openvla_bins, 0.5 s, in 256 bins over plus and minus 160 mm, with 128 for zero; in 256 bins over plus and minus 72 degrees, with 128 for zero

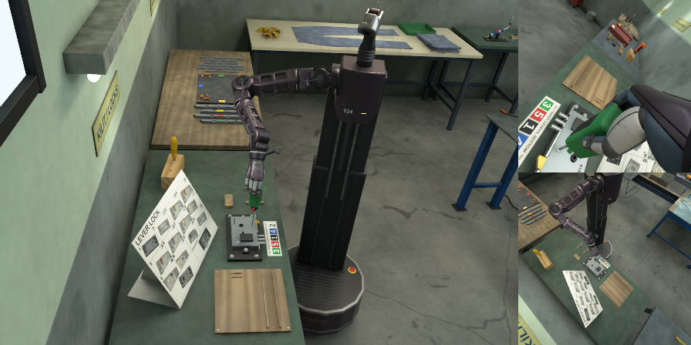R -6 66 1725, -8 81 58, -6 57 -82, 35, tips 20 15 104, 15 63 106, 1 62 105, -11 60 102, -23 58 92. Base. Camera 1270, 7 -81 -58

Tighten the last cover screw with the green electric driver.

128 128 131 129 118 122 63 124 127 128 128 128 128 128 128 128 129 126 128 128 128 128 128 128 128
